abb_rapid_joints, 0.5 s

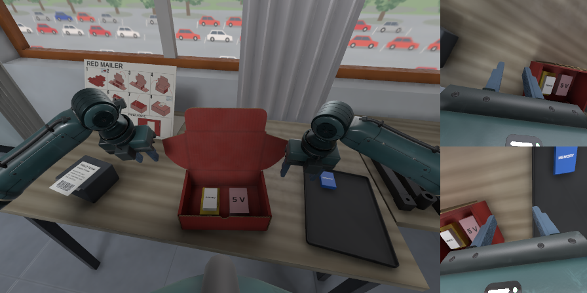R joints 59 48 -61 109 63 -95 62, 472 -217 117, 19 0 -98, -15 -99 -3, 69. L joints 51 44 -44 111 58 -94 49, 500 202 156, 35 -13 -93, -2 -99 13, 36. Torso joints 319. Base. Head 0 41. Camera 113 0 535, 75 0 -66, 0 -100 0
T_ROB_R: MoveAbsJ [58.9,47.7,-60.6,109.0,63.5,-94.8,61.9], vmax, fine, tool0;
T_ROB_R: g_MoveTo 69.4;
T_ROB_L: MoveAbsJ [50.7,44.1,-44.3,111.0,57.5,-94.3,48.6], vmax, fine, tool0;
T_ROB_L: g_MoveTo 35.9;
Set_torso [319.1];
Set_base [0.0,0.0,0.0];
Set_head [0.0,41.3];

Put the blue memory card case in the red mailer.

T_ROB_R: MoveAbsJ [59.8,55.6,-59.4,89.8,68.3,-87.8,42.4], vmax, fine, tool0;
T_ROB_L: MoveAbsJ [50.8,44.1,-44.3,111.0,57.6,-94.4,48.7], vmax, fine, tool0;
Set_torso [318.3];
Set_base [-0.1,0.2,0.0];
Set_head [-0.1,41.3];
